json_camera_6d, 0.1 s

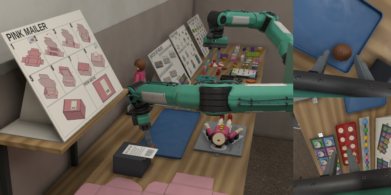R 331 -178 2009, 0 94 35, -95 -11 28, 23. L 8 168 1650, 21 91 35, 6 34 -94, 59. Base. Camera 773, 1 -94 -34
{"right": {"position": [0.331, -0.178, 2.009], "rotation": [-0.303, 0.335, -0.892, -0.953, -0.109, 0.283], "gripper": 0.023}, "left": {"position": [0.008, 0.168, 1.650], "rotation": [0.976, -0.216, -0.018, 0.058, 0.341, -0.938], "gripper": 0.059}, "base": [0.000, 0.000, 0.000]}

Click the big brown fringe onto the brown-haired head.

{"right": {"position": [0.331, -0.178, 2.009], "rotation": [-0.303, 0.334, -0.892, -0.953, -0.109, 0.283], "gripper": 0.023}, "left": {"position": [0.011, 0.180, 1.654], "rotation": [0.974, -0.227, 0.005, 0.082, 0.329, -0.941], "gripper": 0.059}, "base": [0.000, 0.000, 0.000]}
